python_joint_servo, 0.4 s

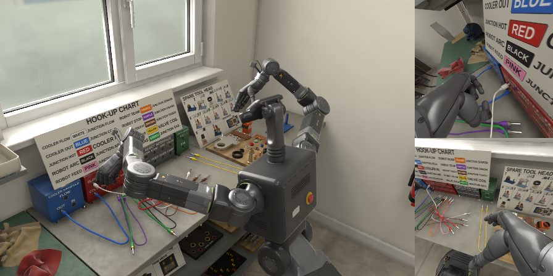R joints 144 72 -88 101 -58 95 -121, 395 -281 332, -27 55 -79, 94 -3 -34, 96, tips 15 -12 123, 21 106 124, 4 106 125, -13 107 122, -28 104 102. L joints 118 36 -106 78 -112 101 -53, 636 326 122, 20 -1 -98, -6 -100 0, 8, tips 18 -31 106, 18 -64 108, 7 -43 74, -10 -41 65, -21 -40 59. Torso joints 168. Base. Camera -433 992 974, 56 -68 -47, -77 -64 2
right.servo_j([2.506, 1.251, -1.537, 1.763, -1.012, 1.665, -2.113])
right.gripper.move(0.096)
right.move_thumb(0.015, -0.012, 0.123)
right.move_index(0.021, 0.106, 0.124)
right.move_middle(0.004, 0.106, 0.125)
right.move_ring(-0.013, 0.107, 0.122)
right.move_little(-0.028, 0.104, 0.102)
left.servo_j([2.060, 0.631, -1.842, 1.353, -1.954, 1.771, -0.930])
left.gripper.move(0.008)
left.move_thumb(0.018, -0.031, 0.106)
left.move_index(0.018, -0.064, 0.108)
left.move_middle(0.007, -0.043, 0.074)
left.move_ring(-0.010, -0.041, 0.065)
left.move_little(-0.021, -0.040, 0.059)
torso.move(0.168)
base.move(0.000, 0.000, 0.000)

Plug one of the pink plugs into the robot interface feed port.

right.servo_j([2.505, 1.251, -1.538, 1.763, -1.013, 1.663, -2.113])
left.servo_j([2.133, 0.620, -1.890, 1.656, -1.859, 1.799, -0.708])
left.move_middle(0.007, -0.043, 0.075)
left.move_little(-0.021, -0.039, 0.060)
